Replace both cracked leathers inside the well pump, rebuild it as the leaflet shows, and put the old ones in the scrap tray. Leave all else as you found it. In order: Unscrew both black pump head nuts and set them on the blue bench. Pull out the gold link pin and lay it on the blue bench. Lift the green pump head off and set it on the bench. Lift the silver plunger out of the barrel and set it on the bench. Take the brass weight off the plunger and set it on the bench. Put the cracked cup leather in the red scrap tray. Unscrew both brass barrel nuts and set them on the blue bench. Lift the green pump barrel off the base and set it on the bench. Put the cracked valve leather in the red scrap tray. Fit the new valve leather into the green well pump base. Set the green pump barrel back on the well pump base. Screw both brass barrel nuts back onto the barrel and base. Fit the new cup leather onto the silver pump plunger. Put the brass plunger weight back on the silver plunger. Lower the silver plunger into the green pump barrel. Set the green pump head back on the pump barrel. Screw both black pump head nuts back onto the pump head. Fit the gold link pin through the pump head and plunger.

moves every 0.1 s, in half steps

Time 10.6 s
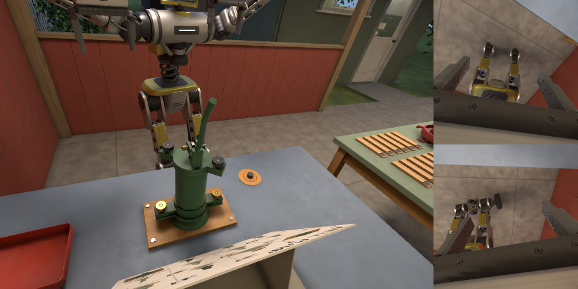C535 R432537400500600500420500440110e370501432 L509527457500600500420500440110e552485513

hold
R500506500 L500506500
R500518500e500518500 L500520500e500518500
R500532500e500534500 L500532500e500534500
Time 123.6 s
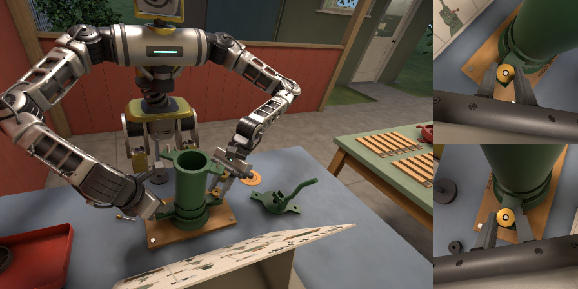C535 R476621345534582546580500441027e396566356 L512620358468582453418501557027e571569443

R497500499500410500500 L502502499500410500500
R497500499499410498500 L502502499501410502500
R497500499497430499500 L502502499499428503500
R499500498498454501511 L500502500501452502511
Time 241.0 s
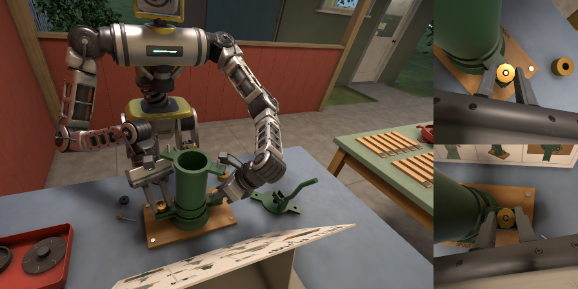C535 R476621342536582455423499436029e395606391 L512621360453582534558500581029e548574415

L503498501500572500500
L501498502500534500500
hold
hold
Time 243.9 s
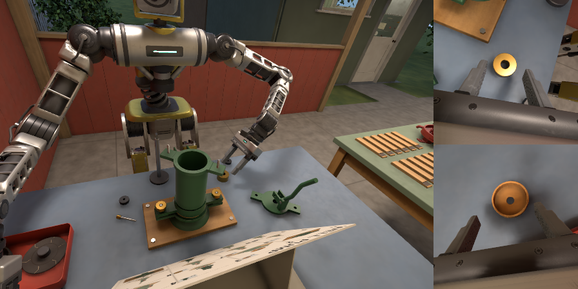C535 R410628271509577437401501487087e384591375 L523628397445577466447500585058e576567481

R496522475
hold
hold
hold
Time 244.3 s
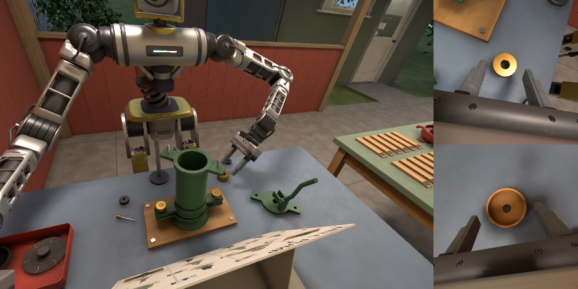C535 R410631268508577436401500488087e386590373 L523628397445577466447500585058e576567481

hold
hold
R502500499
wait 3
R500506496
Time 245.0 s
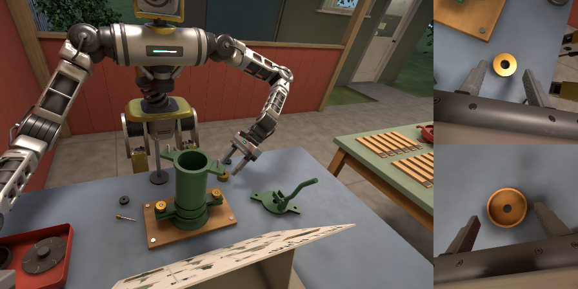C535 R410631268508577436401500488087e387590372 L523628397445577466447500585058e576567481

R501512488
R502520481
R503524479
R500522482
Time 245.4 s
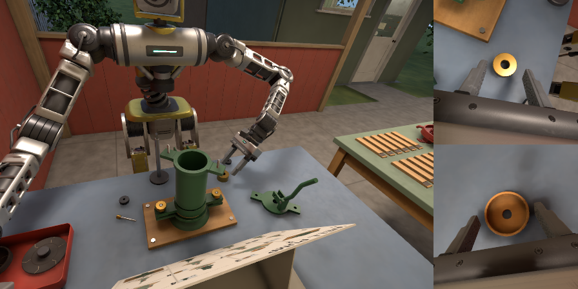C535 R410635264508577436401500488087e390588370 L523628397445577466447500585058e576567481

R500516487
R501508493
hold
hold
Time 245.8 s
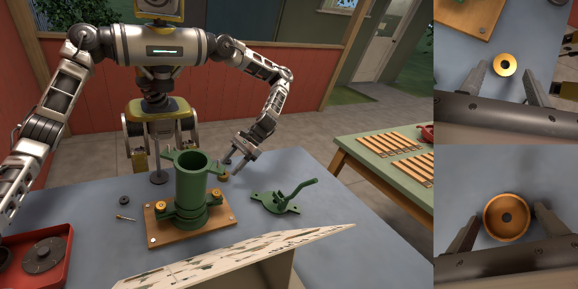C535 R410637263508577436401500487087e393586368 L523628397445577466447500585058e576567481

R500500500500502500460
R499500498500502500460
R500500500500500500460
R500500500500500500490
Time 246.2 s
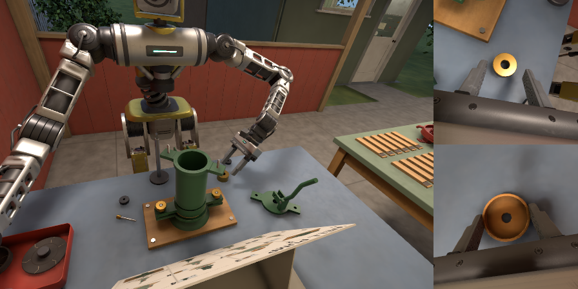C535 R410637263508577436401500488071e393586368 L523628397445577466447500585058e576567481

R500500500500500500490
R500500500500500500490
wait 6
R499498498
hold
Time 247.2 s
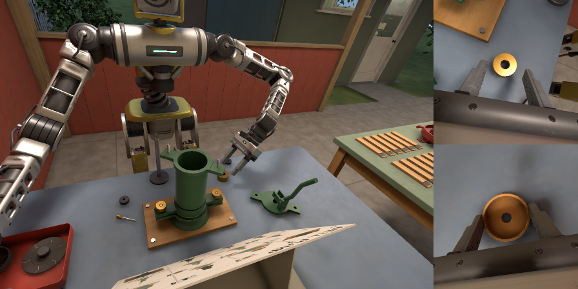C535 R410637262508577436401500488071e393586368 L523628397445577466447500585058e576567481

R499500498
hold
R500500500
R500498500
R499486503
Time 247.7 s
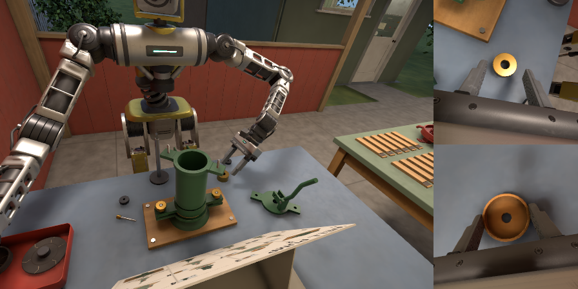C535 R410637262508577436401500488071e393586368 L523628397445577466447500585058e576567481

R500472504
R506464512500494500500
R513460525500488500500
R523464545500478500500
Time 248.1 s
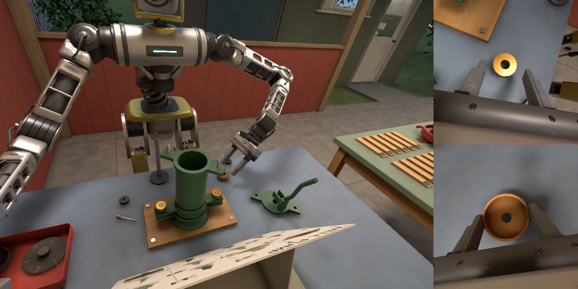C535 R411630265510577437401500484071e388588370 L523628397445577466447500585058e576567481

R532464562500468500500
R544460586500456500500
R551454604500450500500
R555452613502446499500
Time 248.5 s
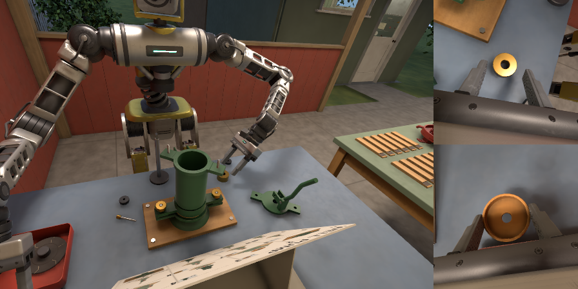C535 R420621282528576442410499457071e376592380 L523628397445577466447500585058e576567481

R556450615502444499500
R556448615502444499500
R555448616502444499500
R553450617500444500500
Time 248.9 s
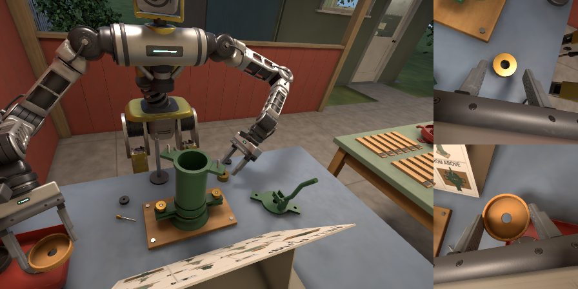C535 R431610307548577457434500425071e365590386 L523628397445577466447500585058e576567481

R554450619500444500500
R554448619502444499500
R551448618502444499500
R551448618502444499500
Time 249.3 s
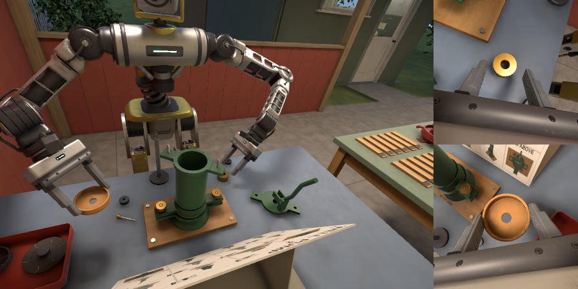C535 R442599332561577480469499405071e360586387 L523628397445577466447500585058e576567481

R549448619502442499500
R547452615502434499500
R543458611502430499500
R542462609501440497500
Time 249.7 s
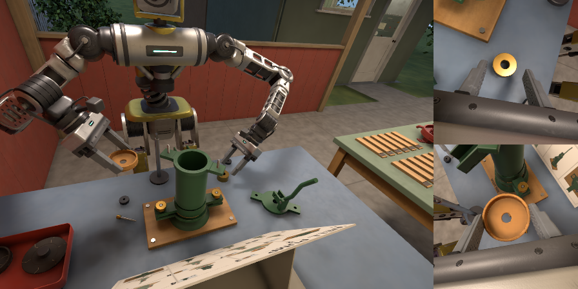C535 R452590357563577509515500401071e363584382 L523628397445577466447500585058e576567481

R544466608499456498500
R545472610500464500500
R542480604502466499500
R532494585502470499500
